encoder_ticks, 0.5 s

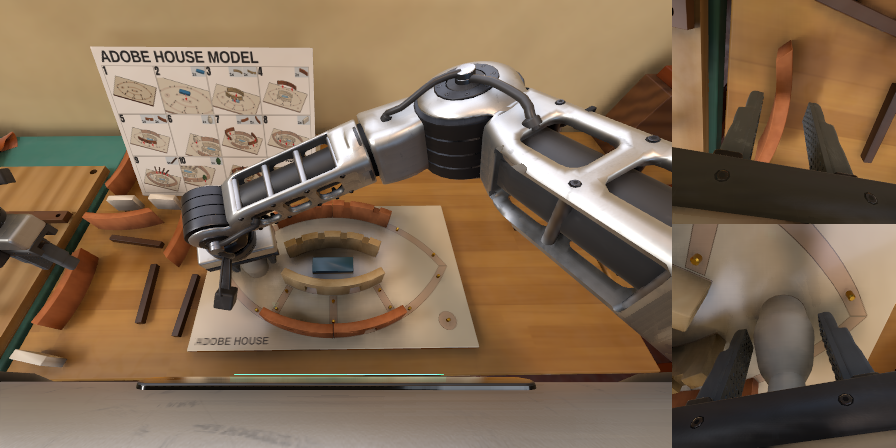R joints 79 -16 -112 84 -109 71 -89, 318 156 47, 17 5 -98, -27 96 0, 58. L joints 61 95 -88 104 -94 64 10, 303 496 77, 0 0 -100, -1 -100 0, 36. Torso joints 456. Base. Head 0 58. Camera 109 0 514, 53 0 -85, 0 -100 0
2951,1865,778,3001,803,2851,1037,58,2747,3128,1051,3231,973,2780,2157,36,456,0,0,2048,2048,2707

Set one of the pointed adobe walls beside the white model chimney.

2998,1878,821,3042,838,2887,1041,57,2719,3143,1025,3245,960,2727,2162,36,456,0,0,2048,2048,2707
